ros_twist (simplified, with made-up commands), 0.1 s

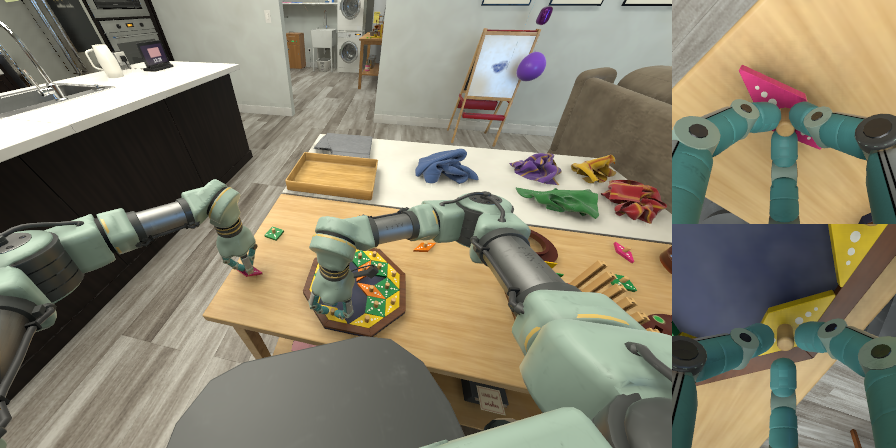R 379 -67 46, -2 3 -100, -90 43 4, 17, tips 0 -16 146, 15 8 146, -15 8 146. L 558 150 37, 0 0 -100, 83 -56 0, 7, tips 0 13 146, 10 -5 146, -10 -6 146. Base. Head -12 43. Camera 108 -17 587, 71 -15 -68, -21 -98 0

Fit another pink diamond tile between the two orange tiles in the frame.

right_twist: {linear: {x: 0.097, y: -0.169, z: 0.044}, angular: {x: 0.00, y: 0.00, z: 0.00}}
right_gripper: {position: 0.020}
right_thumb: {thumb_x: 0.000, thumb_y: 0.000, thumb_z: 0.000}
right_index: {index_x: 0.000, index_y: 0.000, index_z: 0.000}
right_middle: {middle_x: 0.000, middle_y: 0.000, middle_z: 0.000}
left_twist: {linear: {x: -0.021, y: -0.128, z: 0.075}, angular: {x: 0.00, y: 0.01, z: -0.43}}
left_gripper: {position: 0.000}
left_thumb: {thumb_x: 0.000, thumb_y: 0.000, thumb_z: 0.000}
left_index: {index_x: 0.000, index_y: 0.000, index_z: 0.000}
left_middle: {middle_x: 0.000, middle_y: 0.000, middle_z: 0.000}
cmd_vel: {linear: {x: 0.000, y: 0.000}, angular: {z: 0.00}}
head: {pan: 0.00, tilt: 0.00}
